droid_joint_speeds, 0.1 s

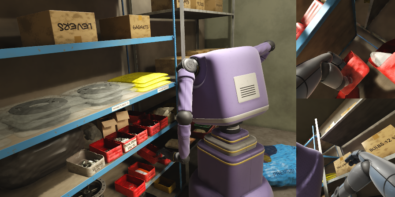R joints 18 107 -63 132 -144 -75 -112, 291 -272 582, -15 99 -6, 77 15 62, 83, tips 17 -11 104, 26 92 107, 7 92 107. L joints -15 26 -32 53 -111 -76 161, 219 438 101, 63 40 -67, -65 -21 -73, 1, tips 17 -29 106, 26 -46 107, 7 -46 107. Torso joints 170. Camera -979 1124 898, 85 -45 -26, -49 -87 -8

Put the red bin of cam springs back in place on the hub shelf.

[0.00, 0.00, 0.00, 0.00, 0.00, 0.00, 0.00, 0.00, 0.000, 0.000, 0.000, 0.000, 0.000, 0.000, 0.000, 0.000, 0.000, 0.04, 0.03, -0.05, -0.02, 0.18, 0.48, -0.10, 1.00, 0.000, 0.000, 0.000, 0.000, 0.000, 0.000, 0.000, 0.000, 0.000, 0.000]
